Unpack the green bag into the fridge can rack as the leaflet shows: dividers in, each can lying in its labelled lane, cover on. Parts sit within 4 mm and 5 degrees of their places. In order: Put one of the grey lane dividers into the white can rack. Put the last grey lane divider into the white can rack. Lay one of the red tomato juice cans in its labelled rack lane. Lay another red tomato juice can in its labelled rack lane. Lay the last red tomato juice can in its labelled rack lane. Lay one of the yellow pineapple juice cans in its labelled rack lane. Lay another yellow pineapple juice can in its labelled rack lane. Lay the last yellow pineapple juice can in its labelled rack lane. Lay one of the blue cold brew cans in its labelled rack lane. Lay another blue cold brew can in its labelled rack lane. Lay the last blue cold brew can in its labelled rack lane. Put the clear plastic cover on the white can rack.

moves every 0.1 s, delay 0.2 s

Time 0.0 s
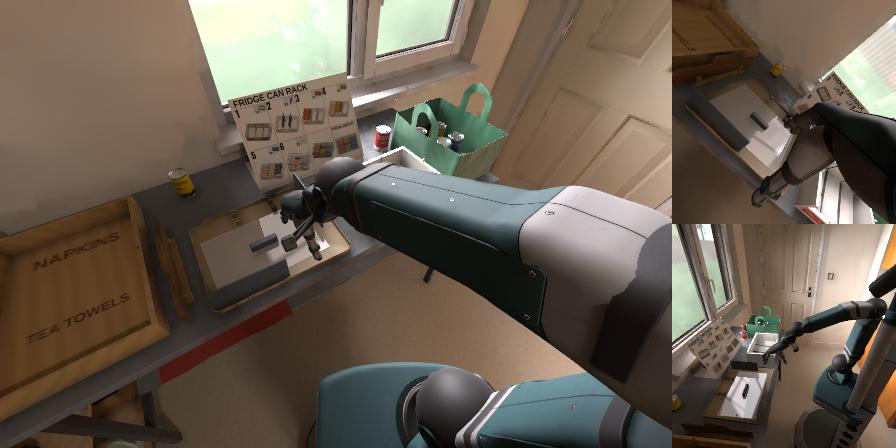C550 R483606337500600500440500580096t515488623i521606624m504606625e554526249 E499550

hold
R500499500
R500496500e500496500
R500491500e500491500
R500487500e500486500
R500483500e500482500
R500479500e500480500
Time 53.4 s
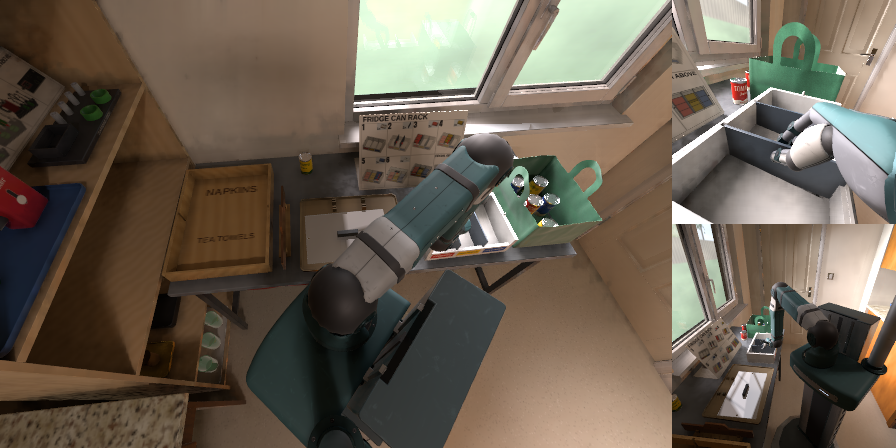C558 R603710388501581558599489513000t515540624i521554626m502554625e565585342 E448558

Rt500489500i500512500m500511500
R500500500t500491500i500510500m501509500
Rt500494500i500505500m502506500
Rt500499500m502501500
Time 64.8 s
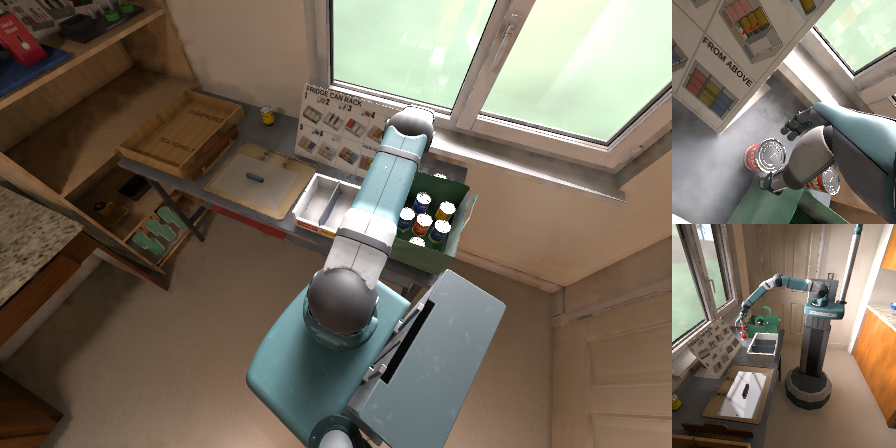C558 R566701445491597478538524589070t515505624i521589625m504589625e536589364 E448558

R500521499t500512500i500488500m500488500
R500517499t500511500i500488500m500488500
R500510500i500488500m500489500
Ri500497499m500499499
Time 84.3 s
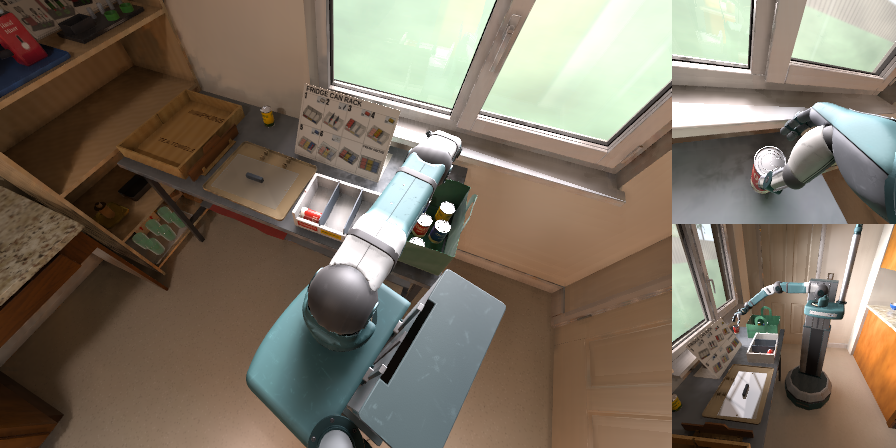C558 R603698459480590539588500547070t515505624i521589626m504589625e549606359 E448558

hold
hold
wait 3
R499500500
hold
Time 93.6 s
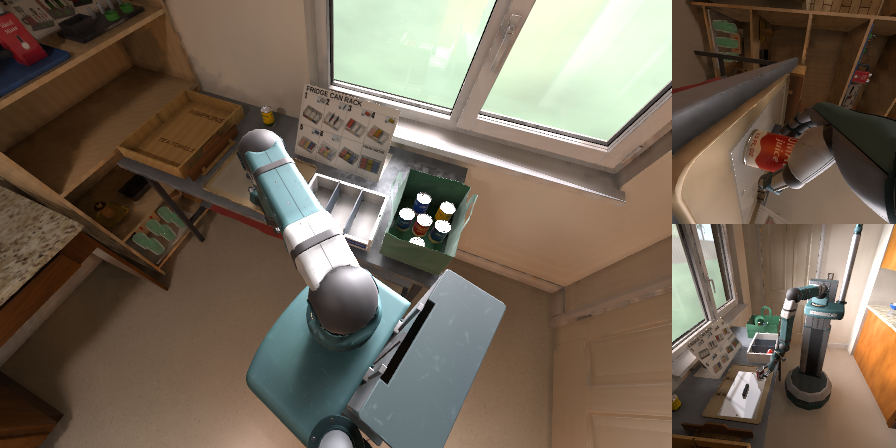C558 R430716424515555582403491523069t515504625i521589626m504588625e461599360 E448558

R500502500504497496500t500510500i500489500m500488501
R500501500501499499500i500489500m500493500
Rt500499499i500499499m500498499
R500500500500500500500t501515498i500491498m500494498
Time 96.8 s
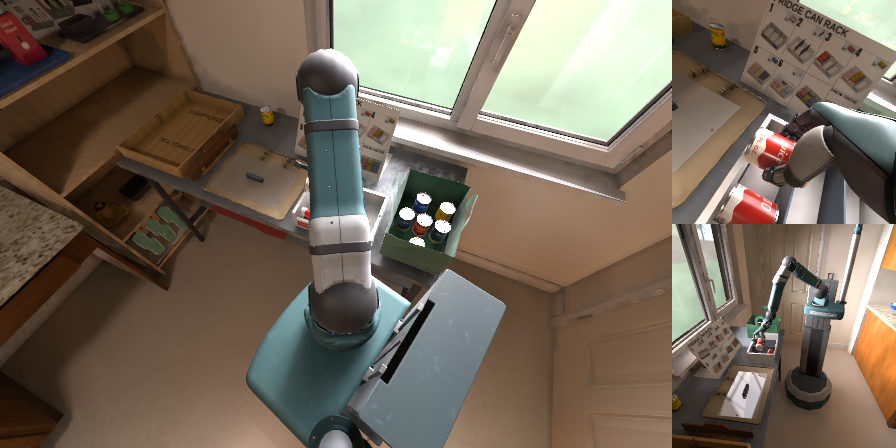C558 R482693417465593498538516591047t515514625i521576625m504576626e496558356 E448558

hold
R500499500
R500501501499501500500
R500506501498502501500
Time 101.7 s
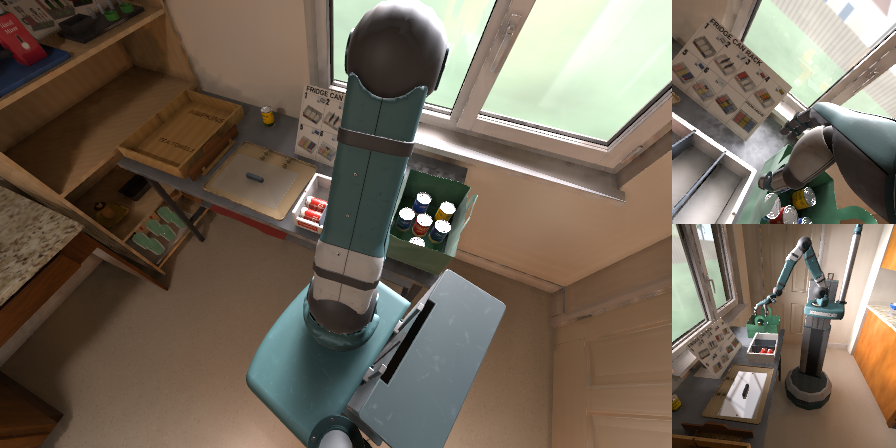C558 R538654402500599515537486592069t515505625i521589625m504589626e516531323 E448558

R551520486493500492500
R547530486492499492500
R543537487492498493500
R539542488492497494500
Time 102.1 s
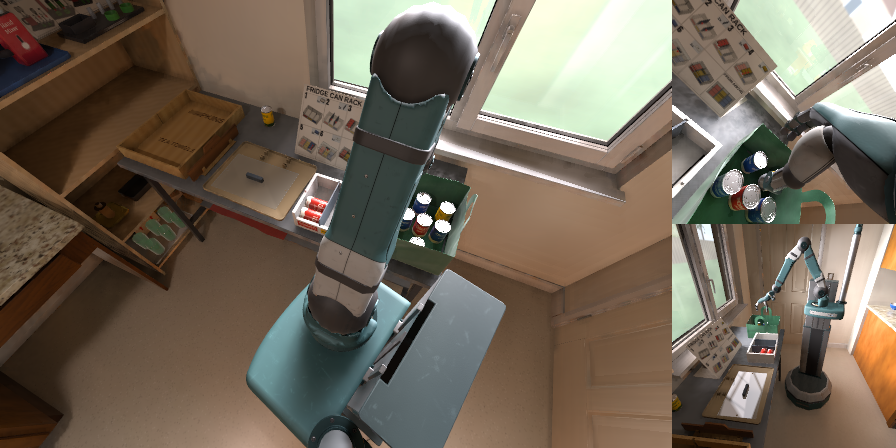C558 R559656396513599505536491593069t515505625i521589625m504589626e523533323 E448558

R532545491493498495500
R523546493496498497500
R513546495498499498500
R505546498
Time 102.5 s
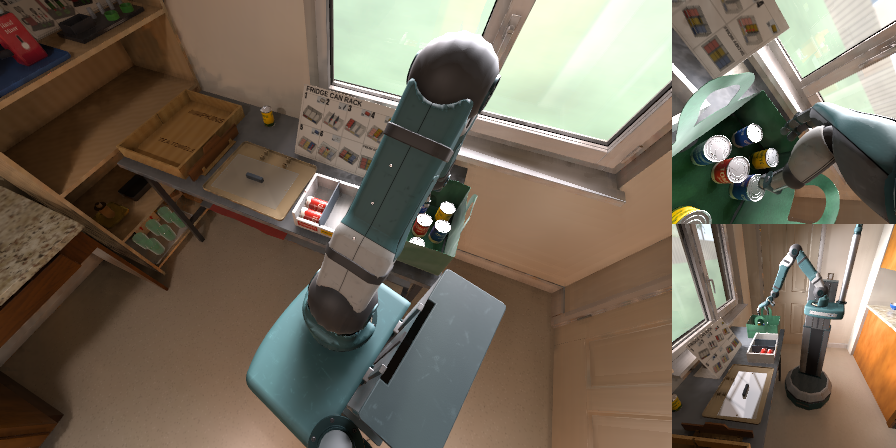C558 R576673392521598494533498595069t515505625i521589625m504589626e536543333 E448558

R502542499
R501536499
R500524499500500500500
R499511500
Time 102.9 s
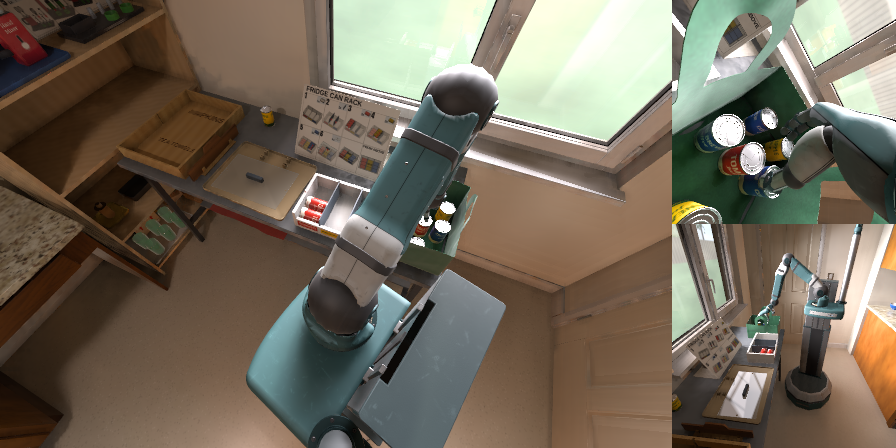C558 R579693390523597492532500595069t515505625i521589625m504589626e545557342 E448558

hold
hold
hold
R500511500t500503500i500498500m500499499
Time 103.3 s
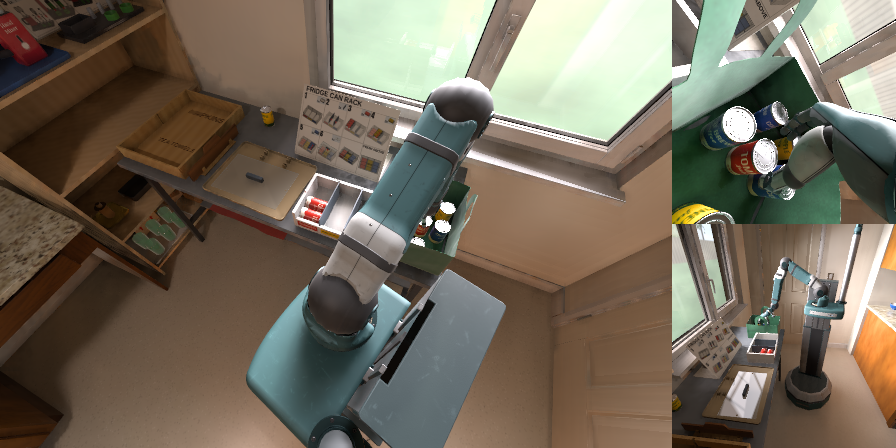C558 R579699390523597492532500595069t515505625i521589625m504589626e547563345 E448558

R500522500t500512500i500492500m500496499
R500526500t500510500i500490500m500490500
R500523500t500511500i500488500m500488500
R499515499t500508500i500490500m500488500
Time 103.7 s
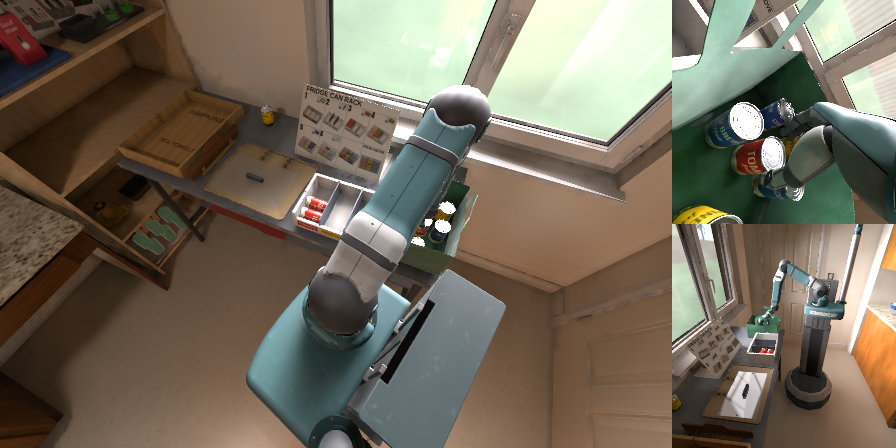C558 R579705390523597492532500595060t515511625i521584625m504587625e548567347 E448558

Rt500497500i500501500m500495500
Rt501512498i500493499m500497499
Rt502528494i499484497m500493498
R500498500t504540488i499475494m500489497
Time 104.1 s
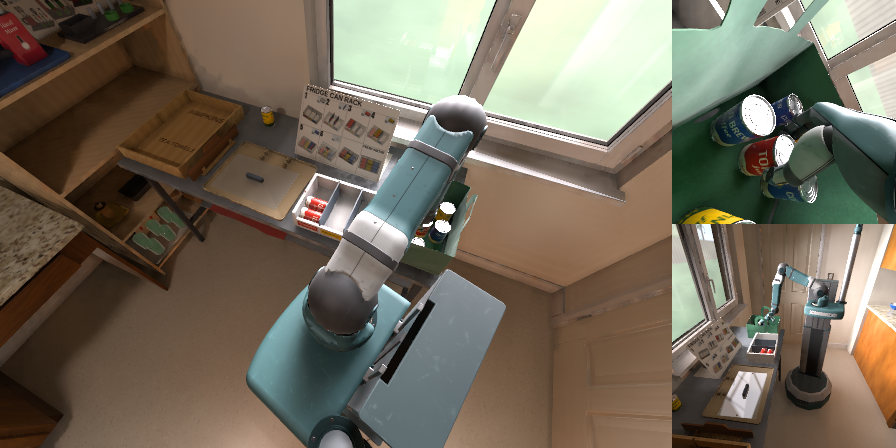C558 R579710390523597492532500595050t515513625i521578626m504578626e550572349 E448558

R500489500
R500477501t503539487i499473492m501485496
R500461500t503538488
R500449500
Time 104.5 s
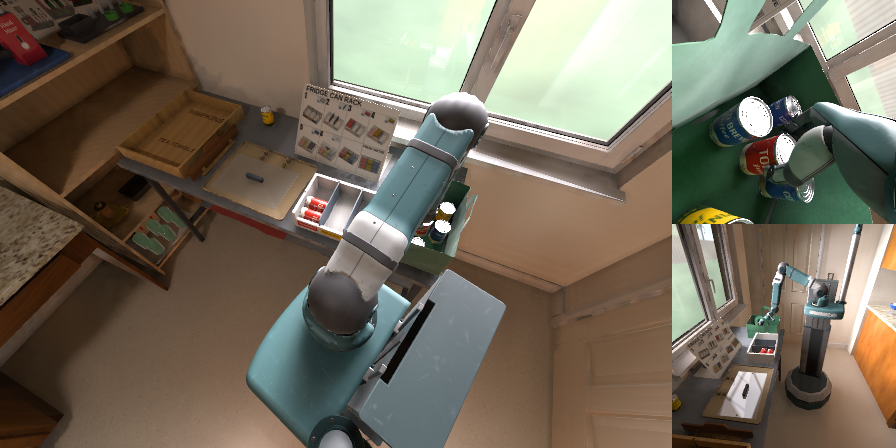C558 R579707390523597492532500595046t516517624i521577625m503578625e549571349 E448558

R500443500t502537488i499474493
R500442500t502535490i499476495m501487497
R500442500t502532491i500478495m501488497
R499442500500499500500t501531492i500479495
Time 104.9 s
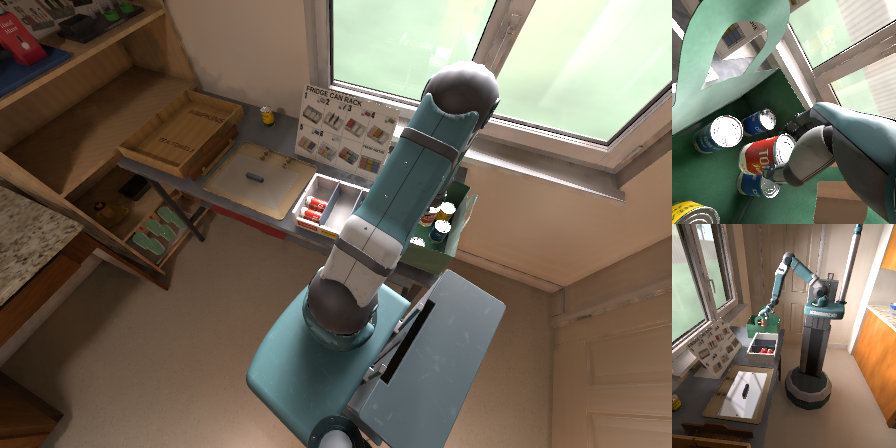C558 R579686390523597493532500595046t516516624i521576625m504578625e543554341 E448558

R493444502499497499500t501529492i499480495m501489497
R485445505499495499500t501528494i498481496
R476449508499492499500t501527494i498482496m500490498
R469453510499490499500i499482496
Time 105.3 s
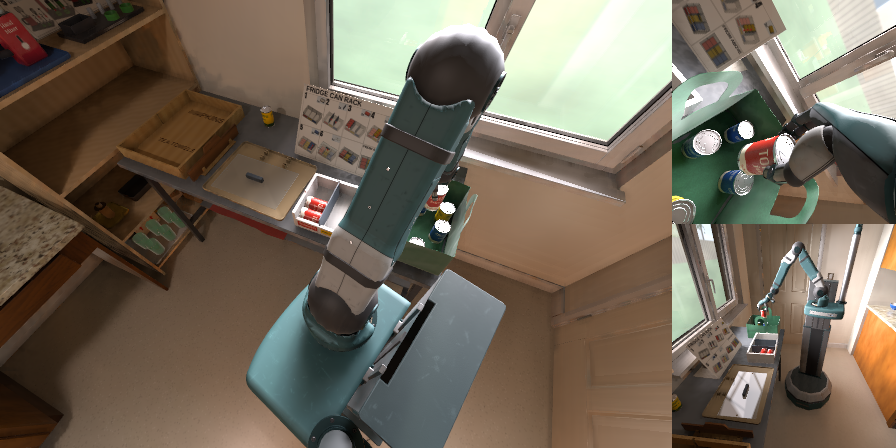C558 R577661391524597493529500596046t515516624i522576625m504578625e533538327 E448558

R463456512499489499500t502528493
R459461513499489499500t502530492i499480495m501489497
R454470515499488500500t503533491i499479495m501488497
R448480517499488501500t503535490i499477494m501487496
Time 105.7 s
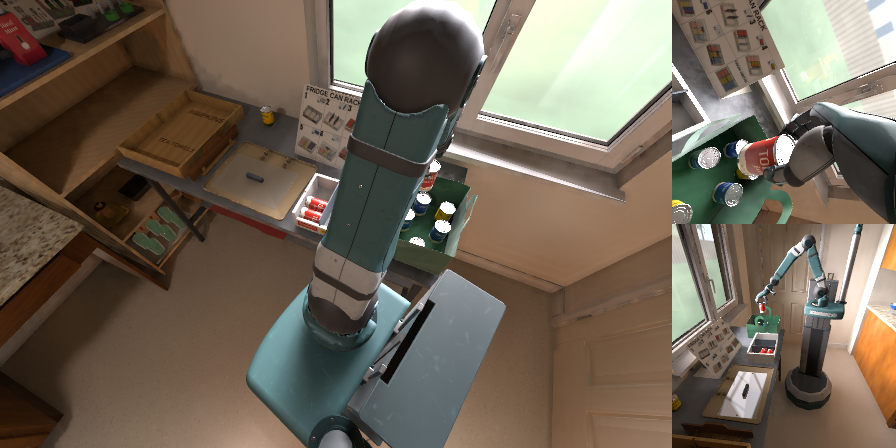C558 R564642395527596495515501599046t515516624i521576625m504578625e520528315 E448558

R445493518499488501500t503536489
R443504517500488502500
R443512517500488502500t503535490
R443516517499488502500t503534490
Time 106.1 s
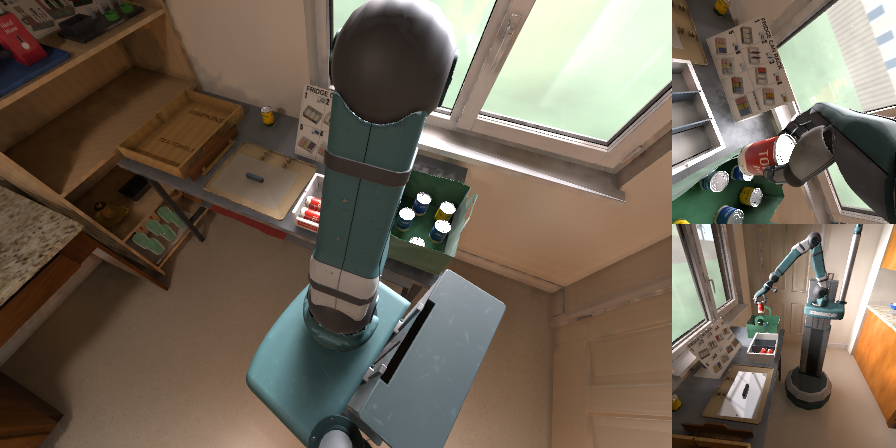C558 R543635401527596499497502600046t515516624i522576625m504578625e512526309 E448558

R443519516499487501500
R444521515499488501500t503532491i499479495m501488497
R444523514499488501500t503531492i499480495
R445524514500488501500t502530492m500489497
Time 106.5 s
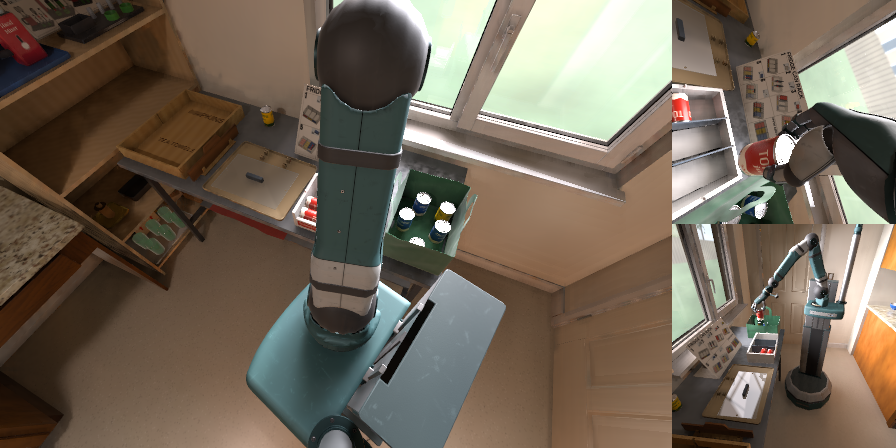C558 R520642407526597502480503598046t515516624i522576625m504577625e508527315 E448558

R446526513500489501500t502529493i498481496
R446527512500489501500
R446529511500489501500
R447530511501490501500
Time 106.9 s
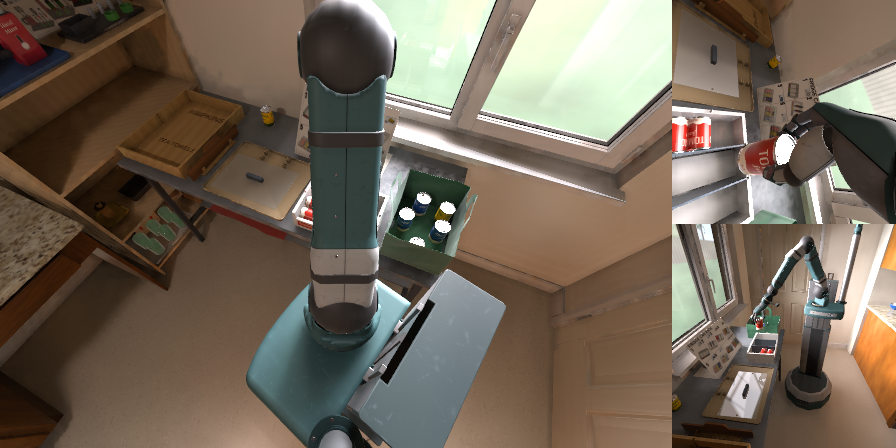C558 R498653412524597505464504593046t515516624i521576625m504577625e503532326 E448558

R448531510501490501500
R448531509501490501500
R449532509501490501500t502530492
R449532509501491501500
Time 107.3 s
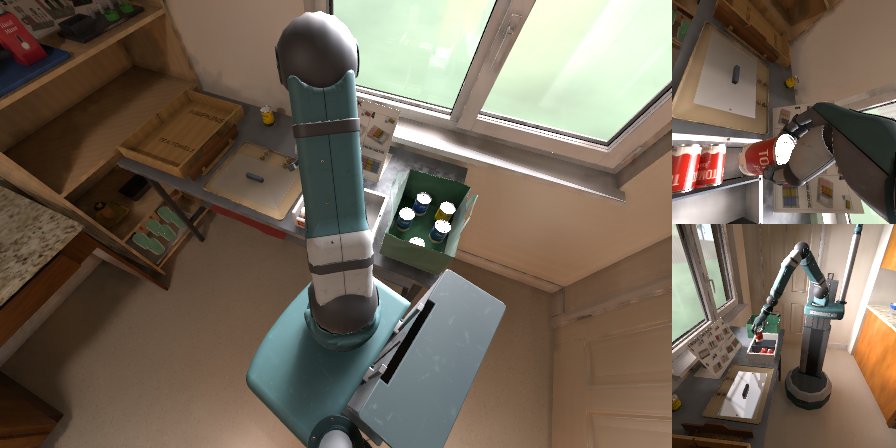C558 R477666417523597509450504587046t515516624i521576625m503577625e494540338 E448558

R450533509501491501500
R450533508501492501500t502531492i499479495m501488497
R450533508501492501500t502532492
R451533508502492501500
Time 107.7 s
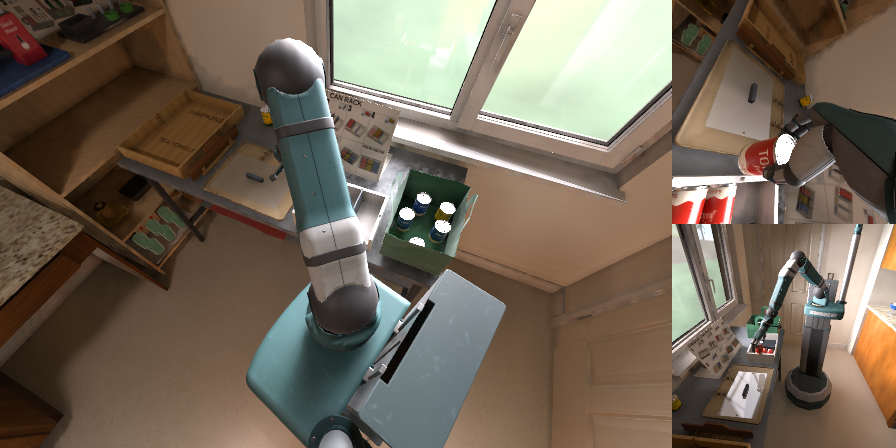C558 R457680421521597512439503579046t515516624i521576625m503577625e484551347 E448558

R451534507502492501500
R454534507501493501500
R465535505501495501500
R478535502
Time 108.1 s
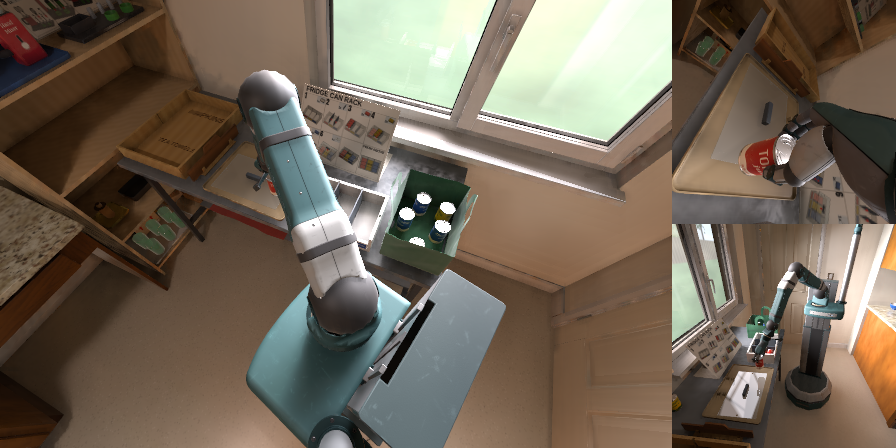C558 R437694424518597516431501572046t515516624i521576625m503577625e472565354 E448558

R490527500501499501500
R496517499
R498509499
hold
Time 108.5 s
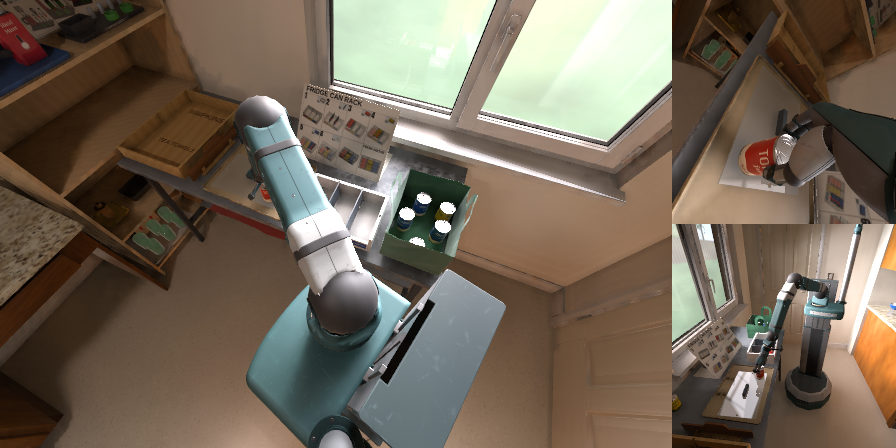C558 R429706425517597517428500570046t515516624i521576625m503577625e466579358 E448558

R500500500
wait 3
Rt500516497i500489498m501494499
Rt499500500i500499500m500499500
Rt500498500i500502500m500502500
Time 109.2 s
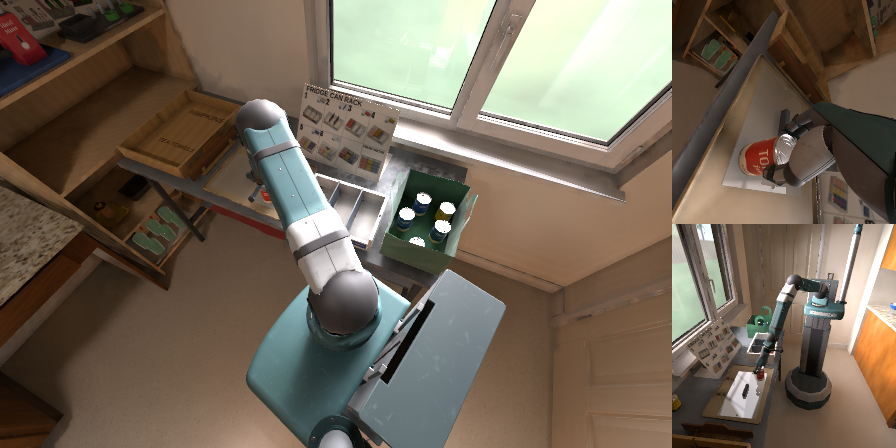C558 R429708425517597517428500570046t515516624i521576625m503577625e465581358 E448558

Rt500497500i500504500m500504500
Rt500492500i500510500m500510500
Ri500509500
Rt500496500i500505500m500504500
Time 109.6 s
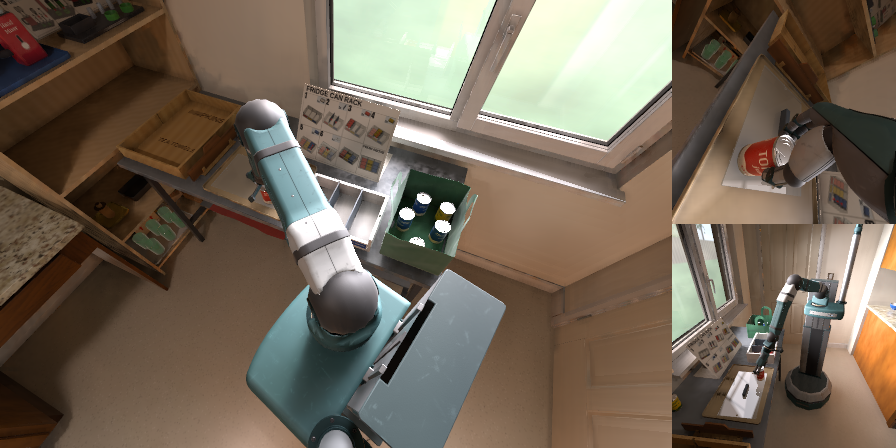C558 R429708425517597517428500570051t515513625i521579625m503580625e465581358 E448558

Ri500500499m501499500
R500501499503497499500t500494500i500506500m501505500
R500502497507493497500t500494500
R500503495512488495500
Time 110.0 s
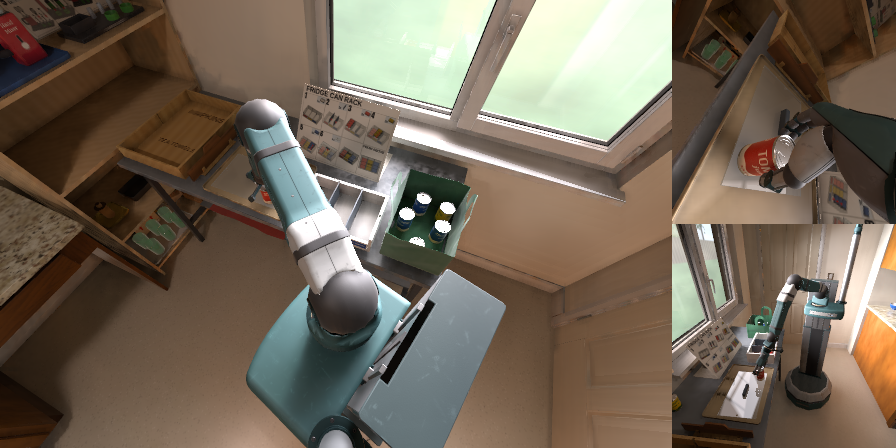C558 R429708425517597517428500570065t515507625i521586625m504586626e465581358 E448558

R500505495516485493500
R500507495519484492500
R500508495520484492500
R500509496521485491500t500504500i500496500m500495500
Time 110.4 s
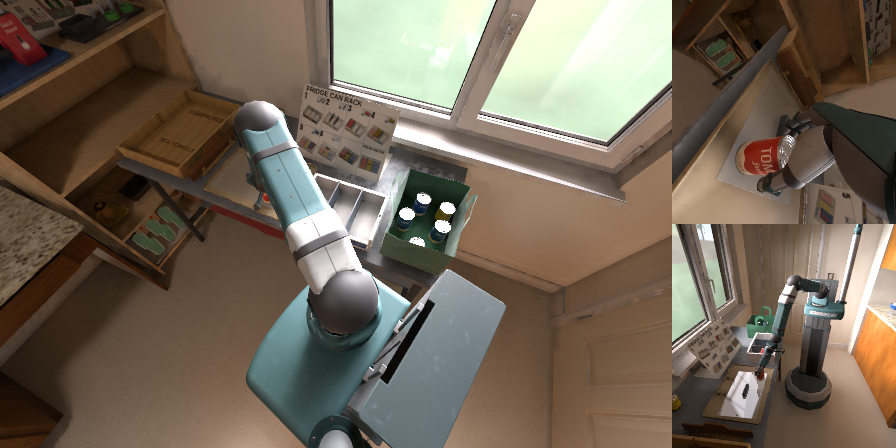C558 R429709425518592536418494557076t515501625i521592626m504592626e464582358 E448558

R501510497521486490500
R502512498521487489500t500504500i500496500
R502513499522488489500t500501500i500500499m499500500
R501513499521490490500t500510500i500494500m500497499
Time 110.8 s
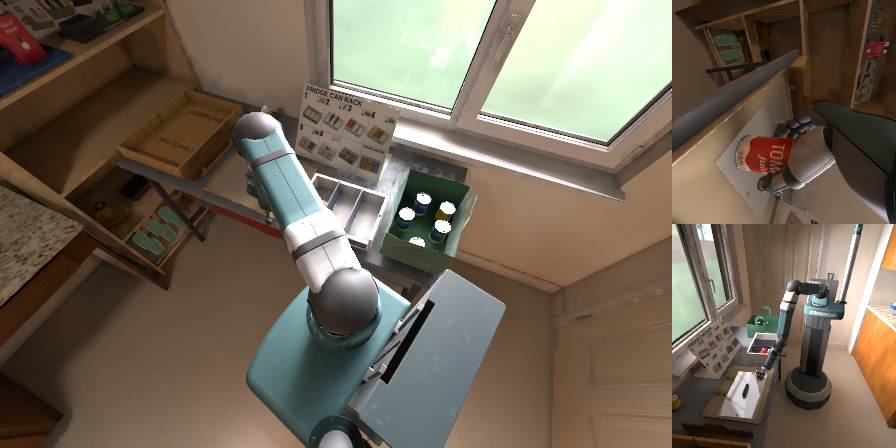C558 R429712424518573566406492534071t515504625i521590626m504588626e462589359 E448558

R501511499517492491500t500504500i500496500m500495500
R501507500511495494500t500510500i500487500m500488500
R501503500505498497500t500510500i500488500m500488500
Rt500510500i500490500m500494500
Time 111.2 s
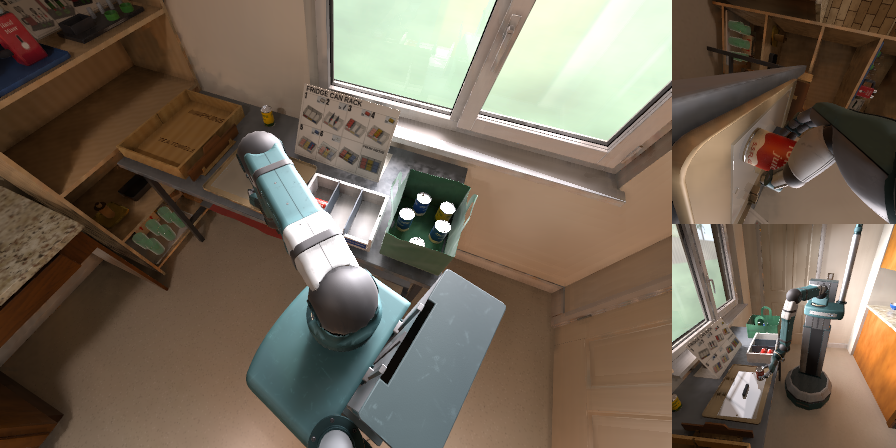C558 R430716425515548586402499518060t515510625i521585625m504585625e460601360 E448558

Rt500505499i500497499m500498499
Rt501521496i500488498m500494498
R500494500t503535491i499479495m500489497
R500484500500500501500t503538489i499476494m500487496
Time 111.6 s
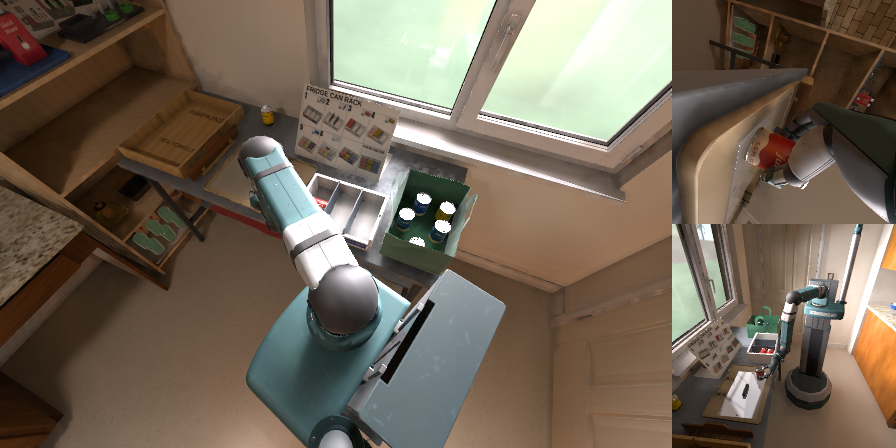C558 R430717425514544589401501516050t515513625i521578625m504578625e460603360 E448558

R505476501497503505500t503539488i499473493m501484496
R515472501491509512500m501484496
R522471502487513517500
R525473502485515519500
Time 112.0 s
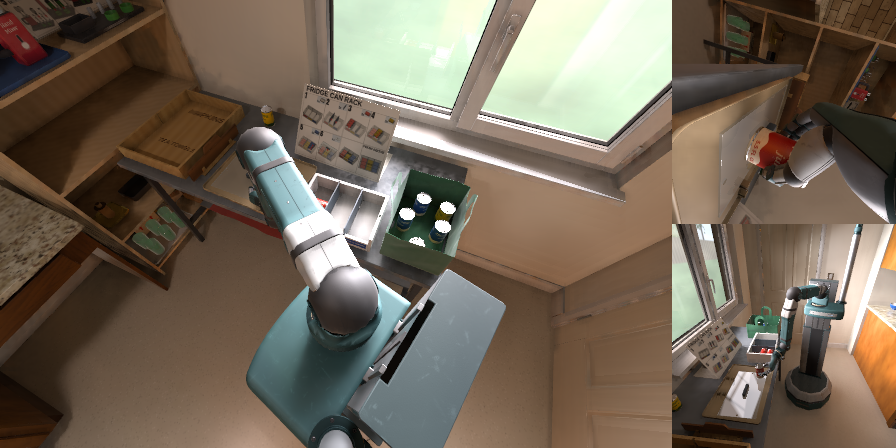C558 R431710425515548586402496519047t516516624i521577625m504577625e461597360 E448558

R526475502485516519500t502538488i499474493m500485496
R527476502486517519500t502536489i499476494m500486496
R528478502486518519500t502534491i499477495m500487497
R529480501486518519500t501533491i499478495
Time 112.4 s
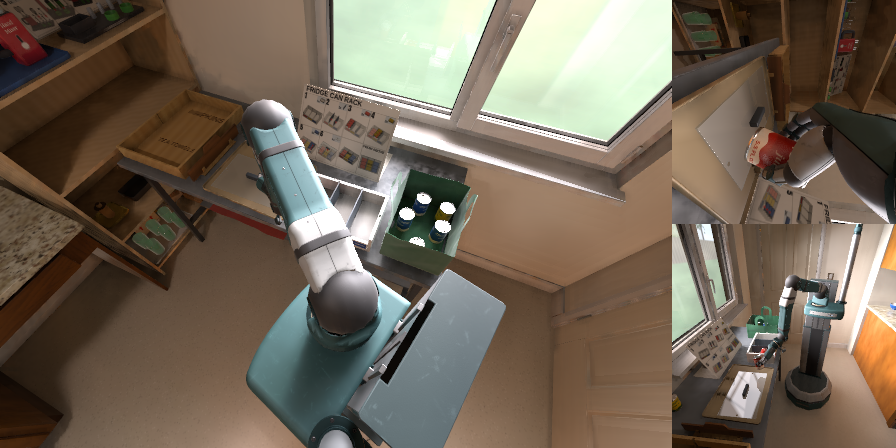C558 R442699425516570570413477544047t516515625i521577625m504577625e468582360 E448558

R530482501486518518500t501532492
R532485500487519517500t501531492i499479495m501488497
R533487500487520517500
R534490499487520517500t501530493i500480496
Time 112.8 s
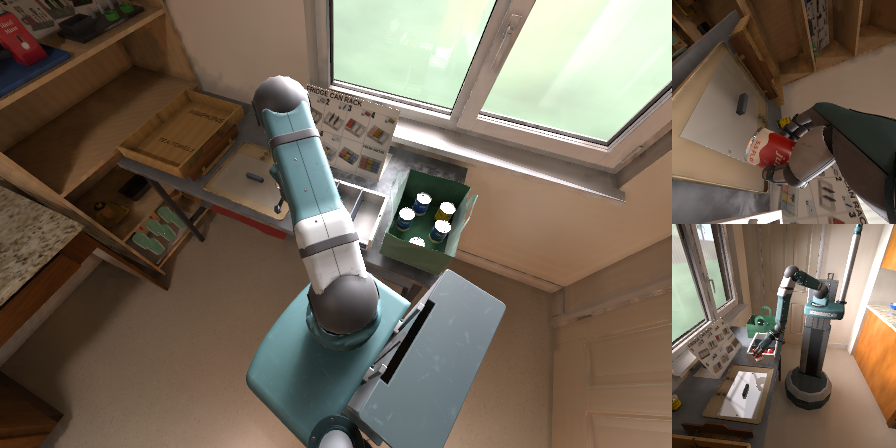C558 R453692424510587549436468570047t516515624i521577625m504577626e476570358 E448558

R534491499487520516500
R534493498487521516500
R533494498487521515500
R532496498488521515500
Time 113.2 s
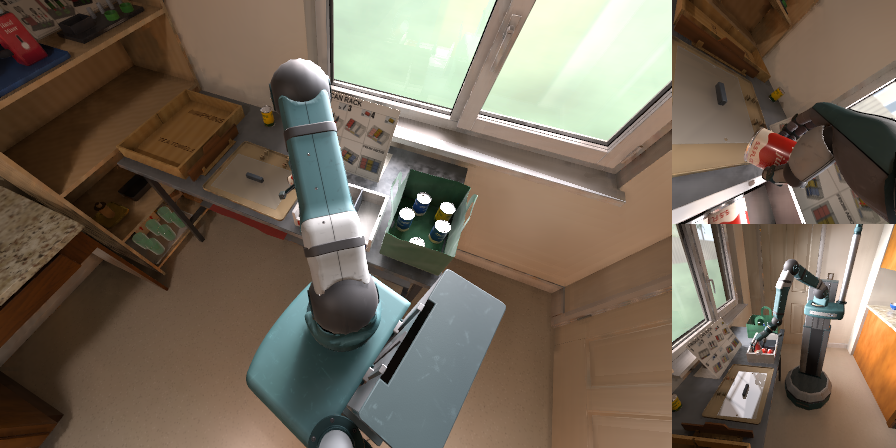C558 R467688423499596529469472591047t515515625i522576625m504577626e485562357 E448558

R529497499488522515500
R525499499487522515500t502532492
R520500499487521514500
R515502500487521514500
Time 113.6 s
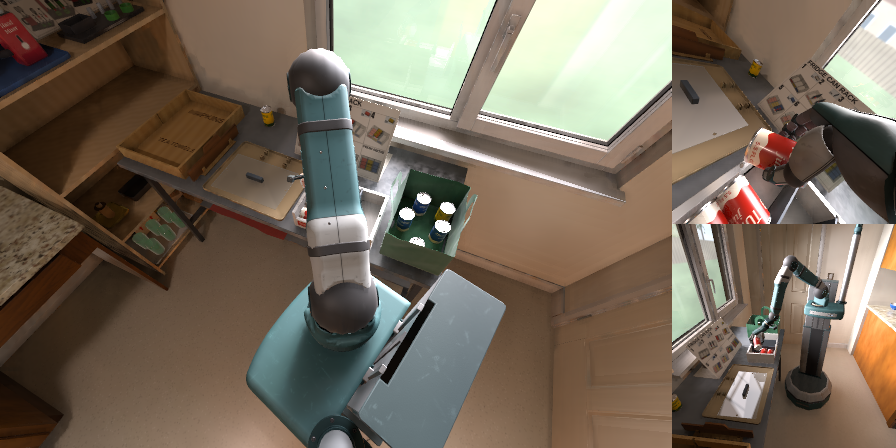C558 R478687422483598513505488599047t515514625i522576625m504577626e493558355 E448558

R510506501489518512500t503533492i499479495m500487497
R506514500492513508500
R504514500496507504500
R502507500
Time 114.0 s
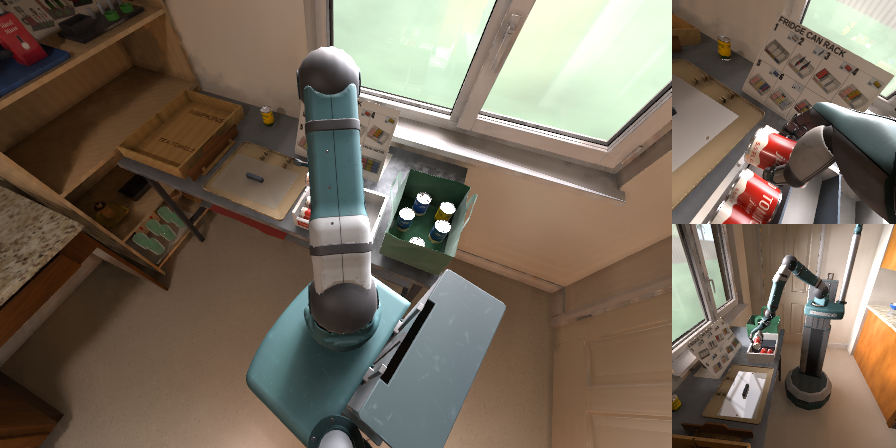C558 R483689421467595503534509594047t515515624i522576625m504577626e497557355 E448558

hold
hold
R502504500498502501500t503532492
R503509501497503501500
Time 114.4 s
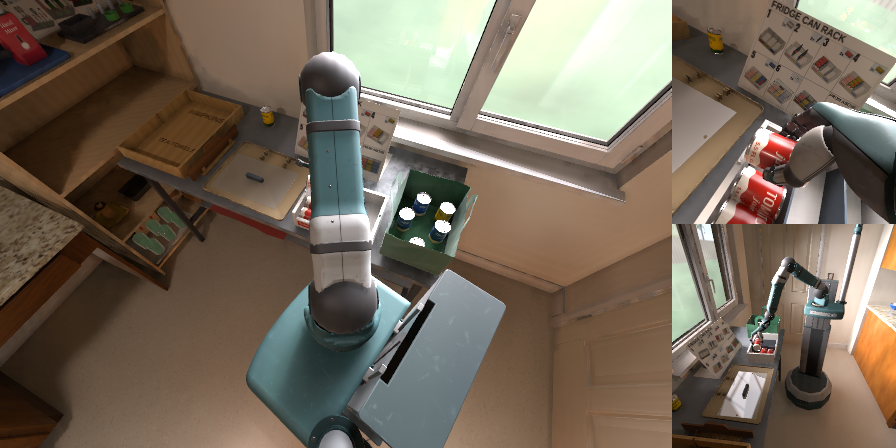C558 R483692421465594502537512592047t515515624i522576625m504577626e497560357 E448558

R502511501498502501500
R500510500
R498508501
R497507502
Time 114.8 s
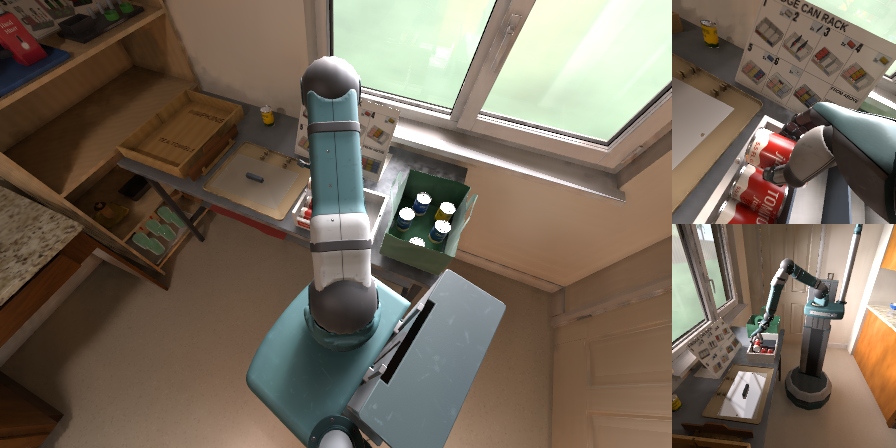C558 R484696421464593500540515590047t515515624i522576625m504577626e497562359 E448558

R498510500502500500500
R500511499504500500500t504531492i498480495m500488496
R501507499
hold
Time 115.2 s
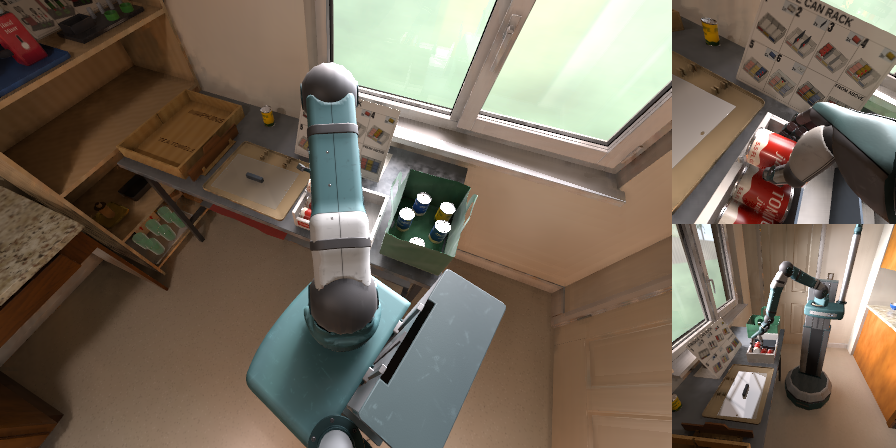C558 R483701422464593502539514591047t515515624i522576625m504577626e497566361 E448558

Rt503533492i500479495
Rt503534491i500478495m501488497
R500500499503500500500
R502507497515499500500
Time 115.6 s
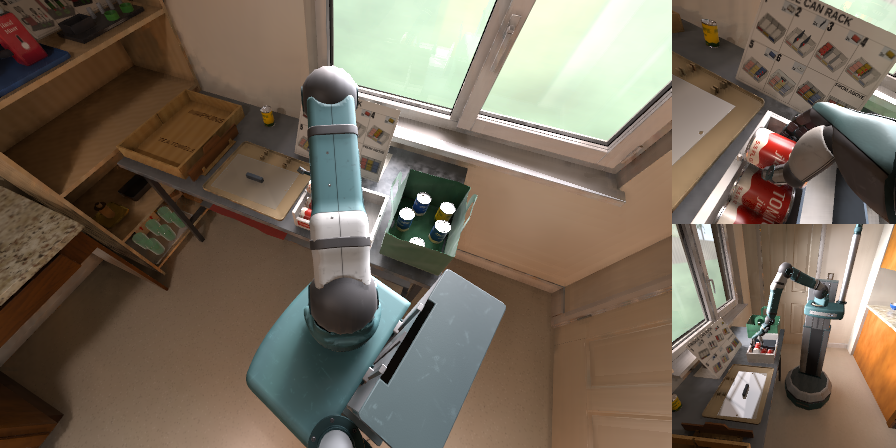C558 R483702422464593503539512591047t516514625i521576625m504576625e497568362 E448558

R503514494525499500500t501526495i499484497m500491498
R502511495519499500500t500509499i500494499m500497499
R500504497508500500500t500499500i500501500m500501500
Rt500497500i500503500m500503500
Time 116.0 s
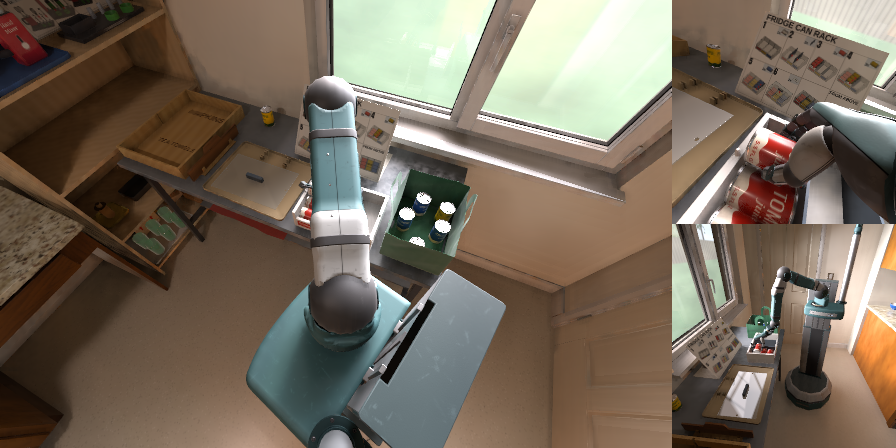C558 R484705421463590524538491592047t516514625i521576625m504577626e497574365 E448558

Rt500496500i500505500m500505500
Rt500493500i500509500m500509500
R500500500t500496500i500506500m500508499
Rt499499500i500503500m500503500
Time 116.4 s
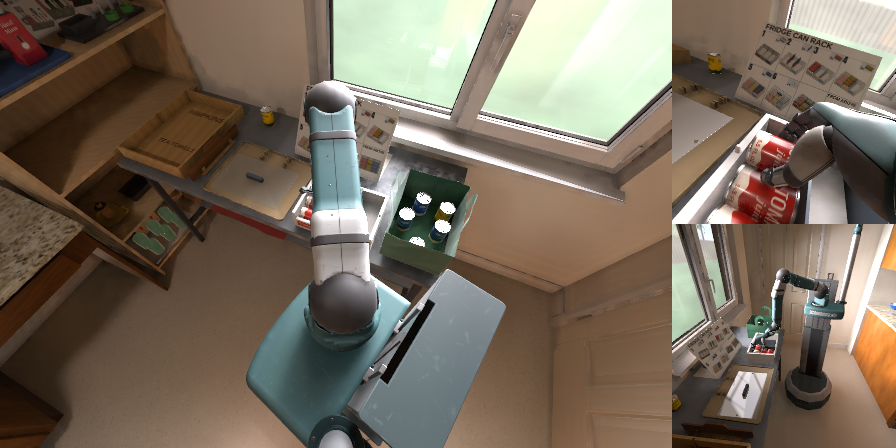C558 R484706421463589527538488592056t516511625i521580625m504582626e497577366 E448558

R500499500m500499500
R500491500
R501482500t500496500i500504500m500503500
R506471498
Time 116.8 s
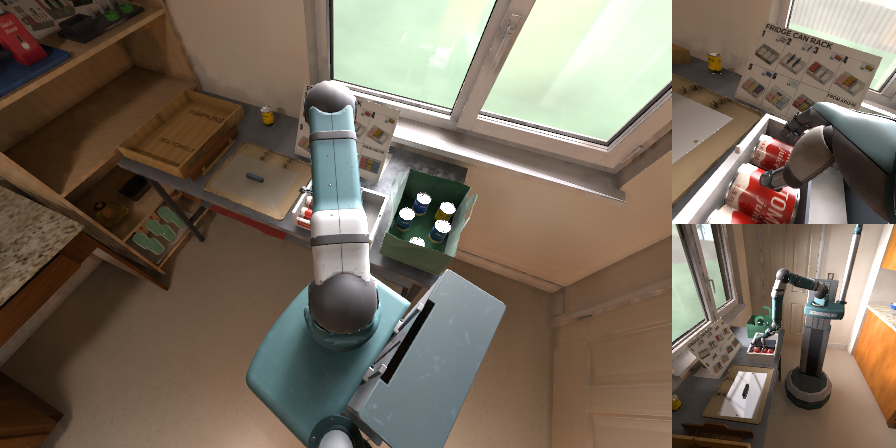C558 R484705421463589527538488592063t515508625i521585625m504586625e497576366 E448558

R513463496499501498500
R525462493498502497500
R534464491498503495500
R539464491498504495500
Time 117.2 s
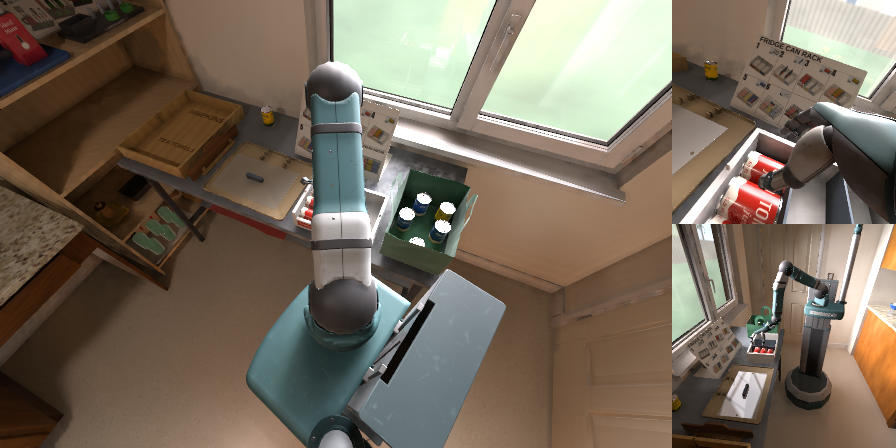C558 R488692420465590527539488591070t515504625i521589625m504589625e499565361 E448558

R540465491497504495500
R541466490496504494500
R541466490496504494500
R542466491497504494500
